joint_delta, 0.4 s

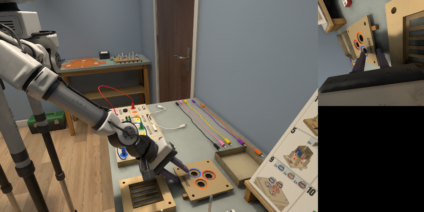R joints 97 111 -132 105 59 -2 -49, 637 -436 834, 69 -11 -71, -72 0 -70, 34. Torso joints 646. Base. Camera 455 -869 1285, 25 87 -43, 96 -28 -3

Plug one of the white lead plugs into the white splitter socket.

R499516487508502508505500 B500500500
